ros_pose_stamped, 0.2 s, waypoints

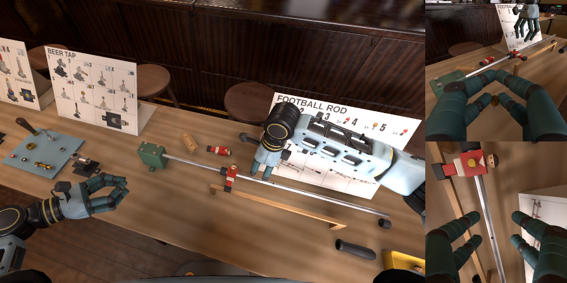R 419 -157 136, 0 0 -100, 89 -45 0, 40, tips 19 -28 131, 19 28 131, -19 29 131, -19 -28 131. L 337 249 184, 51 -82 -27, -85 -52 0, 0, tips 19 5 131, 19 -6 131, -19 -13 131, -19 10 131. Base. Head 0 54. Camera 127 0 691, 58 0 -82, 0 -100 0
right_pose: {position: {x: 0.4190, y: -0.1572, z: 0.1356}, orientation: {x: -0.851, y: -0.525, z: 0.001, w: 0.001}}
right_gripper: {position: 0.0401}
right_thumb: {thumb_x: 0.0187, thumb_y: -0.0283, thumb_z: 0.1314}
right_index: {index_x: 0.0186, index_y: 0.0281, index_z: 0.1311}
right_middle: {middle_x: -0.0186, middle_y: 0.0286, middle_z: 0.1313}
right_ring: {ring_x: -0.0186, ring_y: -0.0283, ring_z: 0.1310}
left_pose: {position: {x: 0.3371, y: 0.2489, z: 0.1841}, orientation: {x: 0.695, y: -0.388, z: 0.529, w: 0.295}}
left_gripper: {position: 0.0000}
left_thumb: {thumb_x: 0.0186, thumb_y: 0.0050, thumb_z: 0.1308}
left_index: {index_x: 0.0186, index_y: -0.0062, index_z: 0.1313}
left_middle: {middle_x: -0.0186, middle_y: -0.0132, middle_z: 0.1310}
left_ring: {ring_x: -0.0186, ring_y: 0.0097, ring_z: 0.1315}
base: {forward: 0.0000, left: 0.0000, turn_left: 0.000}
head: {pan: -0.001, tilt: 0.951}

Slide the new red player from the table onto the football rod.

right_pose: {position: {x: 0.4182, y: -0.1565, z: 0.1360}, orientation: {x: -0.851, y: -0.525, z: 0.001, w: 0.001}}
right_thumb: {thumb_x: 0.0187, thumb_y: -0.0282, thumb_z: 0.1314}
right_index: {index_x: 0.0186, index_y: 0.0284, index_z: 0.1310}
right_middle: {middle_x: -0.0186, middle_y: 0.0293, middle_z: 0.1309}
right_ring: {ring_x: -0.0186, ring_y: -0.0284, ring_z: 0.1309}
left_pose: {position: {x: 0.3363, y: 0.2495, z: 0.1842}, orientation: {x: 0.695, y: -0.388, z: 0.529, w: 0.295}}
left_thumb: {thumb_x: 0.0186, thumb_y: -0.0032, thumb_z: 0.1278}
left_index: {index_x: 0.0186, index_y: 0.0057, index_z: 0.1262}
left_middle: {middle_x: -0.0186, middle_y: -0.0018, middle_z: 0.1268}
left_ring: {ring_x: -0.0186, ring_y: -0.0023, ring_z: 0.1265}
base: {forward: 0.0065, left: 0.0284, turn_left: 0.106}
head: {pan: 0.000, tilt: 0.949}
